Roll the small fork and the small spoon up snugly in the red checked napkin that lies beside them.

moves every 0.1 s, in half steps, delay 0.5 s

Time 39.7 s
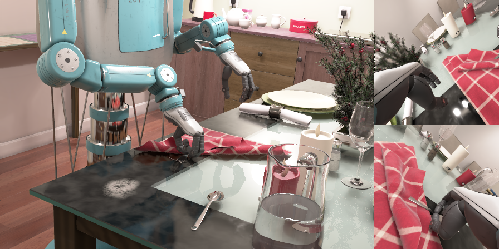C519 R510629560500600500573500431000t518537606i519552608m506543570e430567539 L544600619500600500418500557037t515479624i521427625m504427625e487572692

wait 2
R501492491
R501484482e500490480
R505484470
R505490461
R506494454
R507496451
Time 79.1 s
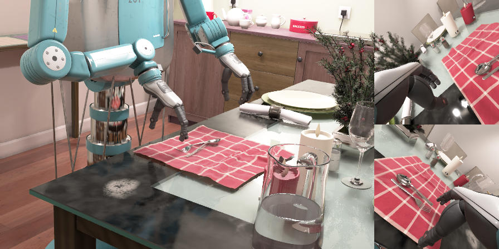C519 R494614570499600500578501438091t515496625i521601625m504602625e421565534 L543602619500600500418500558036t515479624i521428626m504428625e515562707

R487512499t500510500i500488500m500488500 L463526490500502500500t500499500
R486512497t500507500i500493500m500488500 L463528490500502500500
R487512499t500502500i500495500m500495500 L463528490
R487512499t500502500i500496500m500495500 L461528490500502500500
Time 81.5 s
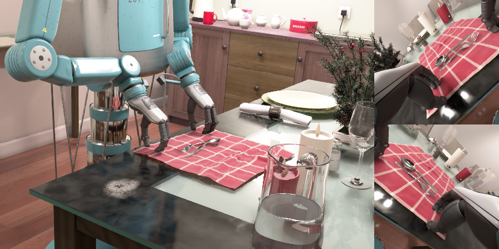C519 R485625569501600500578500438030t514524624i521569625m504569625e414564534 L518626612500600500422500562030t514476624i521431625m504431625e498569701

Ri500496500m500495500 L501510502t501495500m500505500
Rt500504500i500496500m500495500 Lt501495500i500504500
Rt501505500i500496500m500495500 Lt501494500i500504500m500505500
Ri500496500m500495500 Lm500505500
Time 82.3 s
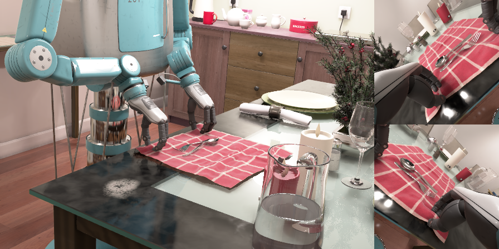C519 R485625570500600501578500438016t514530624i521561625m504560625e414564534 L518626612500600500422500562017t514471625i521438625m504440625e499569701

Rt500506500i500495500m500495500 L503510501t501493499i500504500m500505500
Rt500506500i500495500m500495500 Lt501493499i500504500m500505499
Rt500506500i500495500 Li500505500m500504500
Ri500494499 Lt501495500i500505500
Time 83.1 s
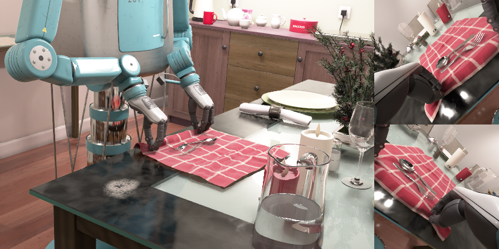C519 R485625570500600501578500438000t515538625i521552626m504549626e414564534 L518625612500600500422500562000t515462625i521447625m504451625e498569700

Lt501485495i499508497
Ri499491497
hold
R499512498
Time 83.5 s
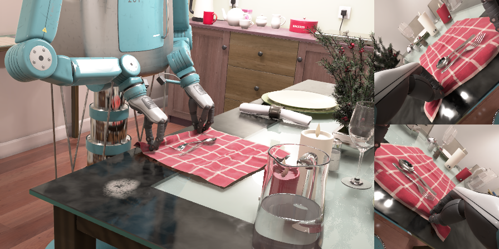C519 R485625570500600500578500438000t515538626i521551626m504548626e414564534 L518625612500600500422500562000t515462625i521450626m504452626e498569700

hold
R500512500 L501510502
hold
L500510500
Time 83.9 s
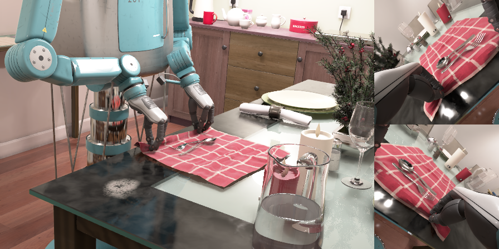C519 R485625570501600500578500438000t515538626i522551626m504548626e414564534 L518625612500600500422500562000t515462625i521450626m504452626e498569701

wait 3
R500512500
R500506500 L500506500
R501496497 L502496499
R505486496m500495497 L505484496
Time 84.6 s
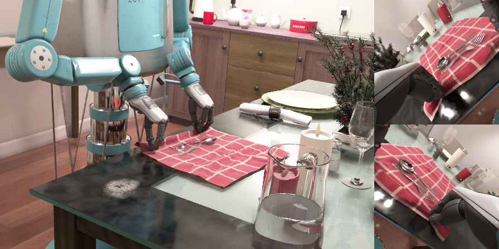C519 R486625570500600500578500438000t515538626i522550626m504548626e414564534 L518625612500600500422500562000t515462625i521450626m504452626e498569700

R511474491 L512474493
R515472489 L513472490
R517476488 L515476489
R511484491 L511482491
R505492496 L507492495
hold
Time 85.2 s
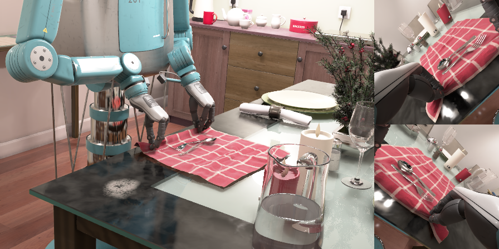C519 R486623569500600500578500438000t515538626i522550626m504548626e414564533 L519623611500600501422500562000t515462625i521450626m504452626e499569700

hold
hold
R505488496 L506490493
R511478491 L512480488498500501500
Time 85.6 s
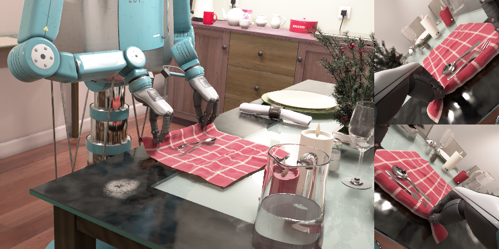C519 R489619567500600500578500438000t515538626i522550626m504548626e416563532 L521619609500600501422500562000t515462625i521450626m504452626e500570698

R517478488 L517478484
R517486488e517494488 L519484483501500502500
R522492484505500507500 L522490480505500507500
R526496478509500511500 L526496478509500511500
R529500477514500518500 L529500477513500516500
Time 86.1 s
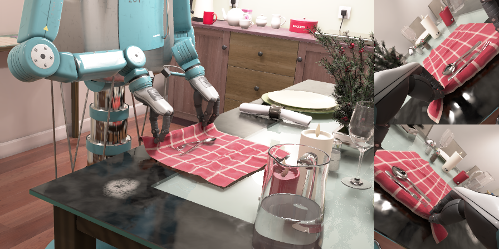C519 R490617567500600500578500438000t515538626i522550626m504548626e417563531 L522617608500600500421500562000t515462625i521450626m504452626e501570697

R531502476516500522500 L531502476516500522500
R531506476518500521500 L532508478517500523500
R529514477518500521500 L527514477516500522500
R526522480515500520500 L526520478515500520500
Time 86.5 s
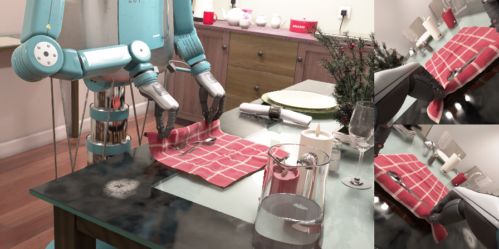C519 R494614563497600502578503438000t515538626i522550626m504548626e421562529 L526614605497600502422496562000t515462625i521450626m504452626e505571691

R523526482514500518500 L524526481514500518500
R522528484513500514500 L522528484513500514500
R518528486509500511500 L518528486509500511500
R514524487507500510500 L514524487507500510500
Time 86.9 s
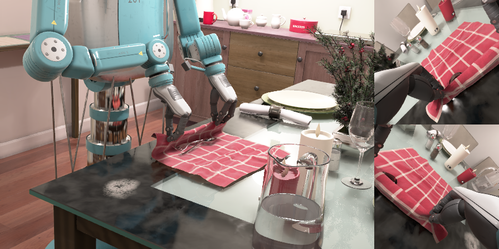C519 R499615559483598514576522439000t515539626i522550626m504548626e428560526 L532615600482597513423478560000t515462625i521450626m504452626e512572679

R513518490505500507500 L513518490505500507500
R510510493502500499500t501508497i499498499m500502499 L510510493500500500500t501493497i499502499m500498499
R507502495496500495500t501495498i500510500m500514500 L507504495496500495500t501505499i500488501m500487500e507498506
R502498495492500491500t500487499i500517501m500519500 L504498498493500490500t500513499i500483500m500482500
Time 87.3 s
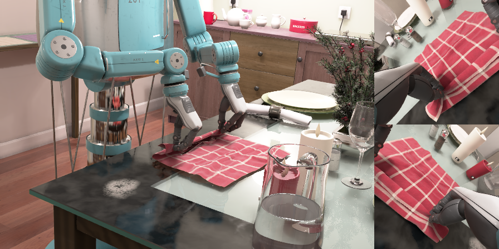C519 R504621556471593523573537442000t515539626i522550626m504548626e434559527 L536621597471593523427463557000t515462625i521450626m504452626e516571670

R503498497489500485500t501485499i500519499m501517500 L504496498489500485500t500516500i500481500m500485500
R503496497488500483500t500488500m500511500e485498496 L501496497487500484500t500512500i500489499m500488500
R502494499487500486500i500506499m500505500 L503494497487500486500t500505500
R505488496487500486500t500498500i500501500 L506488498489500485500
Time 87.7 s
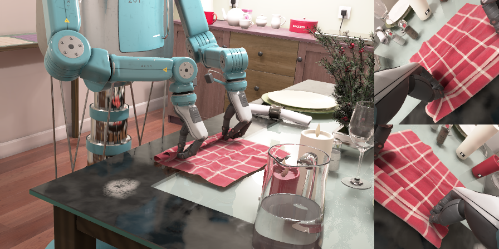C519 R506624554468591526572541444000t515539625i522550626m504548626e436559528 L539624595467591525429459557000t515461625i521449626m504452626e517571667

R505482496489500485500 L507482495489500485500
R507472495489500485500 L507472495489500485500
R507468495490500487500 L507468495488500488500
R509470492491500489500 L508470492491500489500
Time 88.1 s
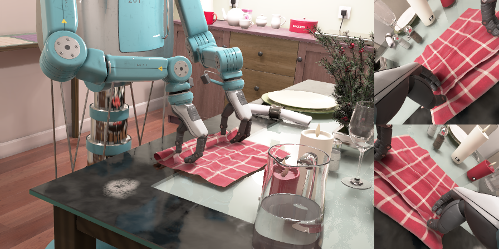C519 R507623553476595519575531441027t515526624i521568625m504567625e434559527 L540623594476595519425469559027t515475624i521431626m504434625e517571671

R513478490492500491500 L513478490492500491500
R520488485492500492500 L519488483494500492500
R528498479494500492500 L528498479494500492500
R539502468495500493500 L539504470495500493500
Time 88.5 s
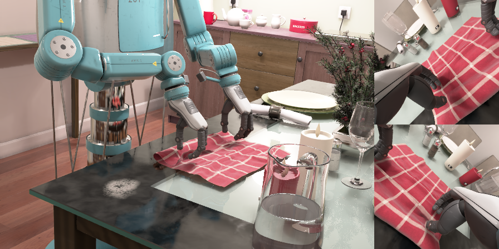C519 R509619552487598511577517439031t515524624i521569625m504569625e431559527 L541619593486598511423482561030t515476624i521431625m504430625e515571675

R546506461495500493500e526492495 L550506464495500493500
R557510454496500495500e535488496 L559508455496500495500
R564514447496500495500e541490500 L566512450496500495500
R573518441e548488506 L574518444
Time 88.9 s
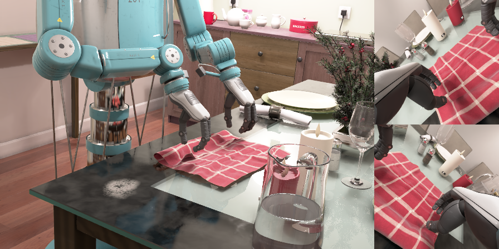C519 R512615549494600505578508438031t515524624i521569625m504569625e431559526 L544615591494600505422492562030t515476624i521431625m504430625e516571676

R571520442498500496500 L572522445497500497500
R546512461 L548514464
R516506487 L519506488
hold
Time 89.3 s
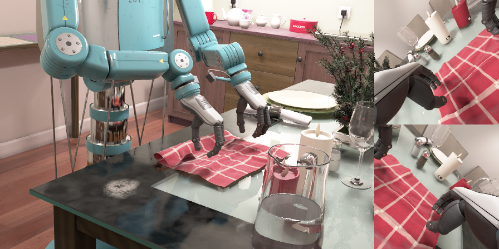C519 R523616540498600501579502438031t515524624i521569625m504569625e439557526 L556616582498600501422498562030t515476624i521431625m504430625e521569666

L498500501
hold
hold
R497508499 L497508499
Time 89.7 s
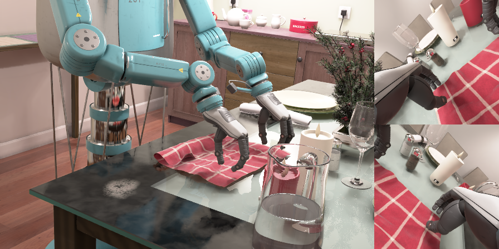C519 R535619530500600500579500438031t515524624i521569625m504569625e446555527 L568620573499600500422500562030t515476624i521431625m504430625e525566657

R495518498 L497516497
R494524496 L496524495
R494526496 L496524495502500499500
R494524496 L496522495
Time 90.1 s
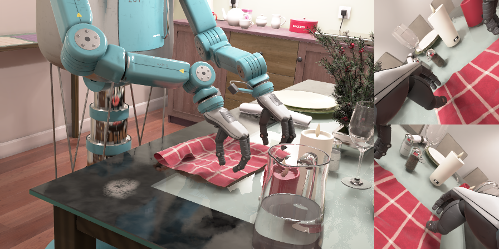C519 R535620530500600500579500438031t515524624i521569625m504569625e446555527 L568620572500600499422500562030t515476624i521431625m504430625e525566657

R495520498501500502500 L498518496
R497512499 L499512498
Rt500501500
hold
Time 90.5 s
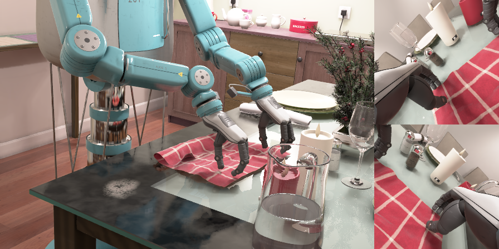C519 R534623530500600500579500438031t515524624i521569625m504569625e445556528 L568623572500600500422500562030t515476624i521431625m504430625e524566655

Rt500503500i500498500m500498500 Lt501498500i500501500m500502500
Rt500504500i500496500m500495500 Lt501495500i500504500m500505500
Rt500504500
Rt500504500i500496500m500495500 Lm500505500
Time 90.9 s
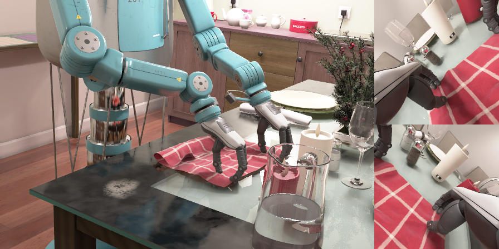C519 R534626529500600500579500438030t515524624i521569625m504569625e445557529 L567626571501600500422500562030t515476624i521431625m504431625e523566654

Rt500504500i500496500m500496500 Lt500496500i500504500m500505500
Rm500496500 Lt500496500
Rt500504500i500496500m500496500 Lt500496500i500503500m500505500
Rt500504500i500497500m500496500 Lt500495500i500504500m500505500
Rt500504500i500497500m500496500 Lt500495500m500505500
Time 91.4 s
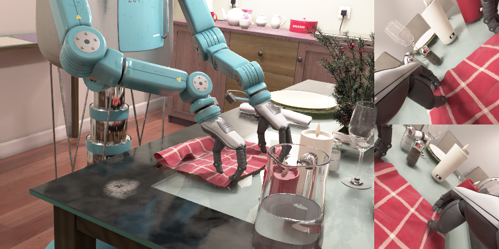C519 R533626529500600500579500438024t515527624i521566625m504565625e445557529 L567626571501600500422500562024t515474624i521434625m504434625e523566654

Rt500505500i500497500m500496500 Lt500495500i500504500m500505500
Rt500505500i500497500m500496500 Lt500494500i500504500m500505500
Rt500505500i500497500m500496500 Lt500494500i500504500m500505500
Rt500506500i500497501m500495501 Lt500493499i500504500m500505500
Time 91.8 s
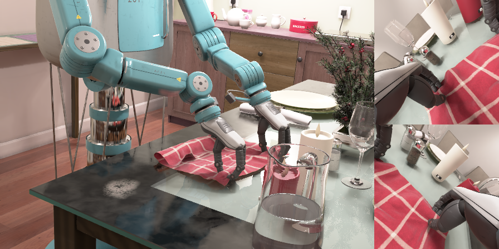C519 R533626529500600500579500438017t515529624i521561625m504560625e445557529 L567626571500600500422500562017t515471624i521438625m504439625e523566654

Ri500497500m500495500 Lt501493499i500504500m500505500
Rt500506500i500496500m500495500 Lt501493499i500504500m500505500
Rt500507500i500495500m500495500 Li500504500
Rt500508499 L501508502t500495500i500505500
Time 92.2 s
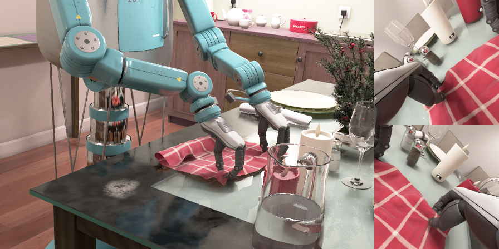C519 R533625530500600501579501438008t515533625i521557625m504555625e445556529 L567625571500600500422500562007t515467625i521443625m504446625e523566654

Rt500510499i500495499 Lt500493500i500505499
Rt500507498i500496499 Lt500497499i500504499
Rt501512496i499494498m501496498 Lt501492497i499505498m501503498
Rt501516494i499491496m501495497 Lt501488496i499508497m501505498
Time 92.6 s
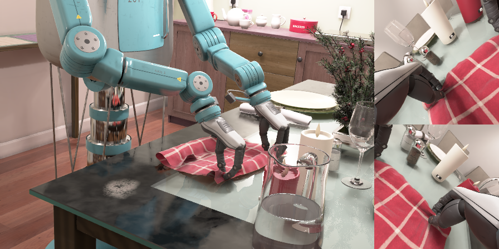C519 R533625529500600501579500438000t515536625i521553625m504550626e445556529 L567626571500600500422500562000t515462625i521447625m504452626e523566654

Rt501517494i499491496 Lt501485495i499509497m501505498
hold
hold
hold
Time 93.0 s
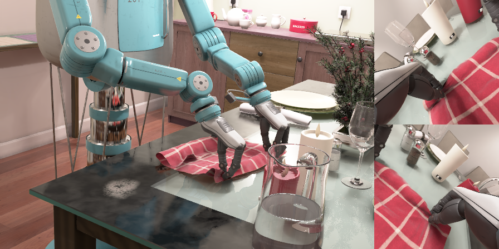C519 R533625529500600501579500438000t515538626i522551626m504548626e445556529 L567625571500600500422500562000t515462626i522448626m504452626e523566654

hold
L498510501
hold
hold
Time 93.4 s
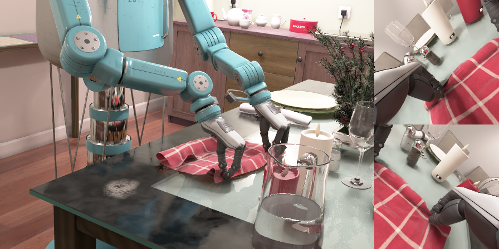C519 R533625529500600500579500438000t515538626i522551626m504548626e445556529 L567625571501600500422500562000t515462625i522450626m504453626e523566654

R500510500
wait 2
Ri498491497 L498510501
hold
R498510501 L497508499
R496502502 L496500502
R494492502 L494490502
R490480507 L491478508m500505497
R487470510 L488470512
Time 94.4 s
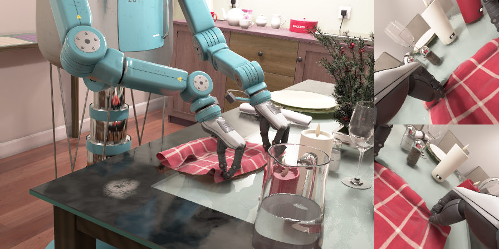C519 R534625530500600500579500438000t515538626i521551626m504548626e445556529 L567625571501600500422500562000t515462625i522450626m504453626e523566654

R485472511 L486474513
R487478510 L485480511
R492488506 L492488506
R497496503
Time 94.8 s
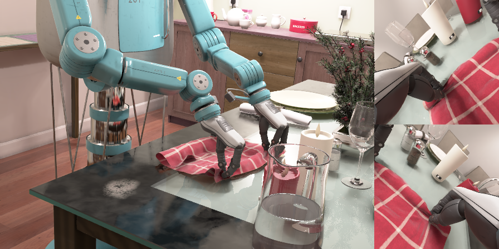C519 R532623530499600500579501438000t515538626i521551626m504548626e444556528 L566623571500600500422500562000t515462625i522450626m504453626e523567655

L500500500
hold
hold
hold
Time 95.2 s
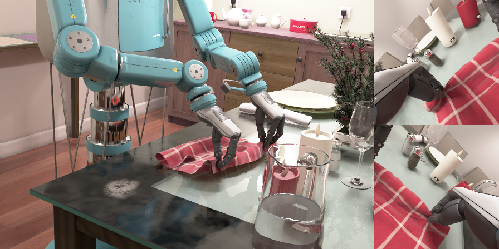C519 R530619532500600500579500438000t515538626i521551626m504548626e442556526 L563619574500600500422500562000t515462625i522450626m504453626e522567658

hold
R499498503 L499498503
R489482511e493496490 L488484512
R477468523e484494487 L473468524e499506533
R467462534499500498500e476498489 L462462534498500501500
R456466540e471502493 L456464540
R446472547497500497500e462508497 L444472548499500498500
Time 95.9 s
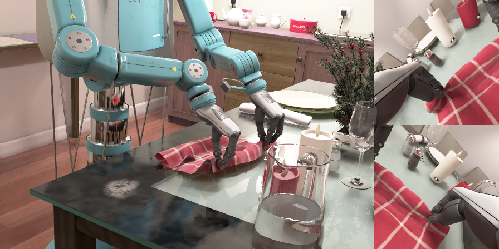C519 R530618533500600500579501438000t515538626i521551626m504548626e441556526 L563618574500600500422500562000t515462625i522450626m504453626e522568659

R435474552496500495500e457510501 L433474552496500495500
R425480558495500493500e450514506 L426480560495500493500
R420486562495500493500e449516513 L420488562495500493500
R419504565496500495500e451520519 L420504562496500495500
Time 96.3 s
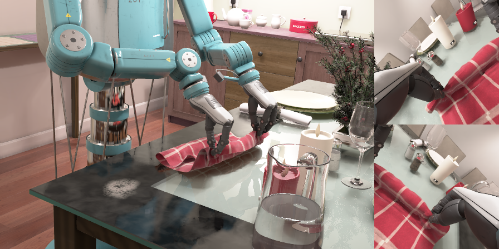C519 R525612538501600500578499438000t515538626i521551626m504548626e438555524 L557612579500600499422500562000t515462625i522450626m504453626e522569665

R423520563497500497500e454520524 L422518562498500496500
R427532559e457520527 L427530557
R433536552e460518528 L433536552499500498500
R443538544497500499500e465514526 L443538546
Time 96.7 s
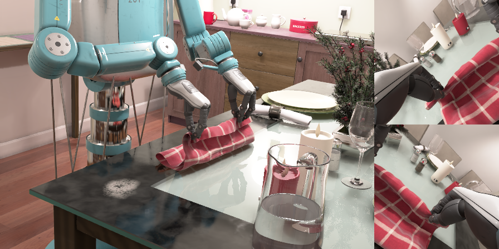C519 R508607551505600496578493438000t515538626i521551626m504548626e426558525 L541607592505600496422506562000t515462625i522450626m504453626e512571682

R453536537e471512523 L451536538
R463534531499500498500e478510520 L462534529499500498500
R471532523e483508516 L471532523
R481528517499500498500e488506514 L481528517499500498500
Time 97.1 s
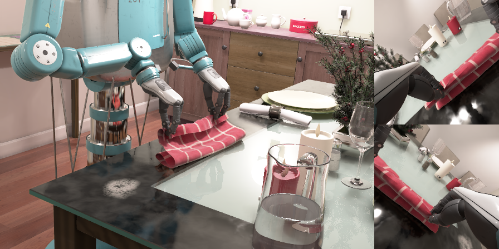C519 R495611562507600495578491438000t515538626i521551626m504548626e419562529 L527611603506600495422508562000t515462625i522450626m504453626e504571693

R487524510e493504509 L489524509
R492520508499500498500 L492520506499500498500
R493514505t501516495 L493514503497500499500m501504498
R495506504t501507498i500500499m500504500 L493508505t501494498i499499500m500495500
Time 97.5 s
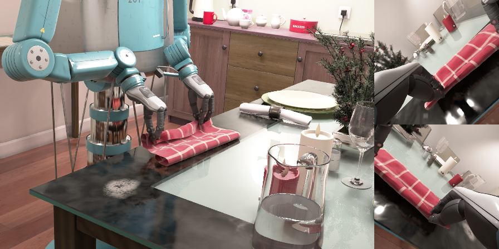C519 R485619570508599493578489438000t515538626i521551626m504548626e411565534 L517619611508599494422510562000t515462625i522450626m504453626e495568703

R494502502t500489500i500516502m499517501 L495502504t500511499i500483501m500484500
R494500502501500502500t500477499i500523500m500528501 L497498503503500501500t500523499i500473500m500472501
R494498502502500504500t500475499i500524499m500527499 L497498503503500503500t500525499i500475499m500473500
R498496501502500504500t500483499i500517498 L496496502t500517499i500483498
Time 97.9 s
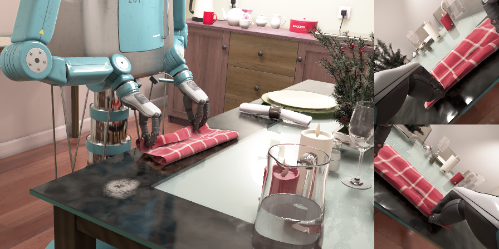C519 R482624572510599493578488438000t515538626i521551626m504548626e410565536 L515623613509599493422512562000t515462625i522450626m504453626e493567704

R500494500502500504500t500507499i500495499m500494499 L498496501502500504500t500495500i500505499m500504499
R502488499503500503500t500506500i500496500m500494500 L502488499502500504500t500495500i500504500m500504500
R504480500505500502500t501500500i500501500m500501500 L506478499502500504500t500501500i500498500m500498500
R509470496504500500500t500489500i500512500m500512500 L510470498501500506500t500510500i500489500m500489500
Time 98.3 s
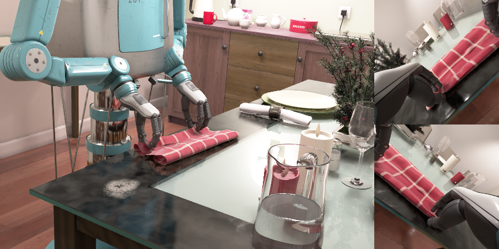C519 R481624572508599493578489438035t515521625i521570626m504572626e410565536 L514623614508599493422510562036t515479625i521428626m504429626e493567705

R513464495504500500500m500511500 L513466495
R516468491504500500500 L516468491500502504500i500495500
R518476490504500500500 L518476490
R522488484e515492485 L524486485499500503500
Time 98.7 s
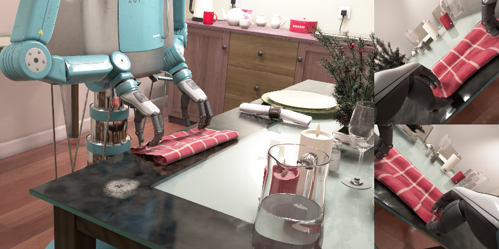C519 R481622572507600495578492438033t515523625i521570625m504570625e410565536 L514621614506600494422508562035t515479624i521428625m504428626e494567705

R532496478502500499500e519492483 L531496476
R543500469501500497500e523492482 L542500465498500501500
R553500460 L550500459498500501500
R560500453502500499500 L559500451
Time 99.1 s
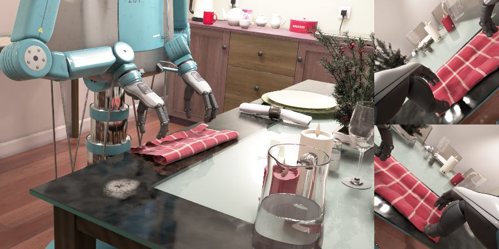C519 R484615571506600499578494438055t515512625i521582625m504582625e411564534 L517615612502600494422505562055t515488624i521418625m504418626e496567704

R562498452 L561500450498500501500e542508450
R542498467 L540498466e532502467
hold
L500500500
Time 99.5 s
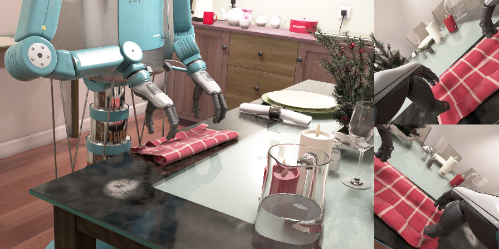C519 R493614565507600500578494438056t515512625i521582625m504582625e416562530 L525614605501600493422505562056t515489625i521418625m504417626e502570698

hold
R500504500m500499500 L500504500
R498520501 L496520502
R493536503 L492536501503500501500
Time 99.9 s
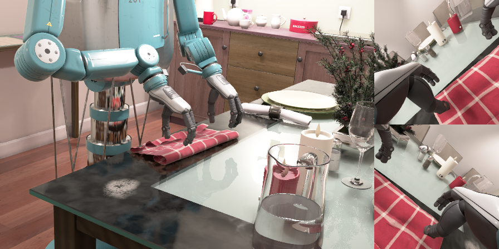C519 R502614558507600501578495438056t515512625i521582625m504582625e421561528 L534614598501600493422505562056t515489625i521418625m504417626e508571690

R491542504501498502500 L491544499
R494540502 L493540499
R496530502 L496532500
R496520502t500503500i500497500m500497500e503502501 L498522501500500500500t500496500i500503500m500503500
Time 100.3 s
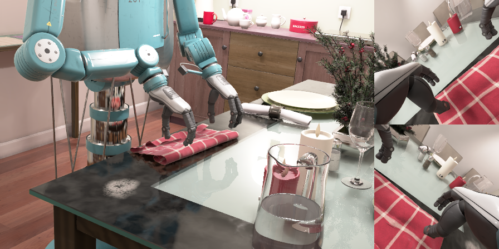C519 R502616558507600501578495438056t515512624i521582625m504582625e420561528 L534615598501600493422505562056t515489625i521418625m504417626e508571691

R498510501t500505500i500495500m500495500 L498510501t500494500i500505500m500506500
Rm500495500 Lt500494500
Rt500504500i500495500m500495500 Lt500495500i500505500m500506500
Rt500504500i500495500m500495500 L500500500t500496500i500505500m500506500
